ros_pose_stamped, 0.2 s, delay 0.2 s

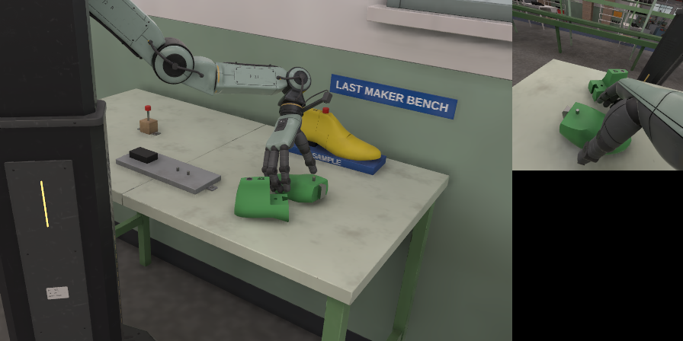R -13 -597 52, -28 -30 -91, -63 77 -5, 109, tips 20 -8 149, 27 119 150, 5 120 150, -16 121 145. Base. Camera -1195 -228 650, 88 -19 -43, -19 -98 5
pose: {position: {x: -0.0130, y: -0.5973, z: 0.0520}, orientation: {x: 0.322, y: -0.923, z: 0.095, w: 0.187}}
gripper: {position: 0.1090}
thumb: {thumb_x: 0.0196, thumb_y: -0.0082, thumb_z: 0.1487}
index: {index_x: 0.0272, index_y: 0.1193, index_z: 0.1502}
middle: {middle_x: 0.0052, middle_y: 0.1205, middle_z: 0.1498}
ring: {ring_x: -0.0161, ring_y: 0.1210, ring_z: 0.1454}
base: {forward: 0.0000, left: 0.0000, turn_left: 0.000}

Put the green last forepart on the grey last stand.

pose: {position: {x: -0.0129, y: -0.5974, z: 0.0335}, orientation: {x: 0.322, y: -0.923, z: 0.096, w: 0.186}}
gripper: {position: 0.0941}
thumb: {thumb_x: 0.0198, thumb_y: 0.0007, thumb_z: 0.1488}
index: {index_x: 0.0271, index_y: 0.1123, index_z: 0.1502}
middle: {middle_x: 0.0053, middle_y: 0.1121, middle_z: 0.1498}
ring: {ring_x: -0.0161, ring_y: 0.1124, ring_z: 0.1454}
